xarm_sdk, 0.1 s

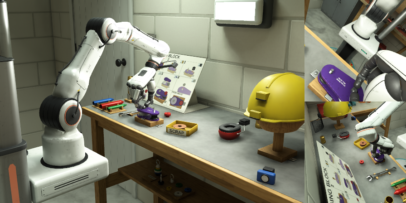R 537 108 59, -1 0 -100, -100 -9 1, 2, tips 24 50 154, 26 82 156, 9 64 89, -14 61 80, -31 59 72. Base. Camera -511 -1127 533, 64 72 -26, 74 -67 -1
arm.set_servo_cartesian([536.6, 108.0, 59.2, 179.6, 0.0, -84.6])
arm.set_gripper_position(14)
arm.move_thumb(24.2, 49.9, 153.9)
arm.move_index(25.6, 82.3, 156.3)
arm.move_middle(9.3, 64.5, 88.8)
arm.move_ring(-14.1, 61.2, 79.5)
arm.move_little(-31.2, 59.4, 72.3)
base.move(0.0, 0.0, 0.0)

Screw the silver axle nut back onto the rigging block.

arm.set_servo_cartesian([537.8, 106.7, 57.3, 179.6, 0.1, -84.5])
arm.set_gripper_position(22)
arm.move_thumb(24.2, 49.0, 153.9)
arm.move_index(25.6, 83.3, 156.3)
arm.move_middle(9.3, 64.5, 88.7)
arm.move_ring(-14.2, 61.5, 79.2)
arm.move_little(-30.7, 59.4, 72.3)
base.move(-0.1, -0.1, 0.0)
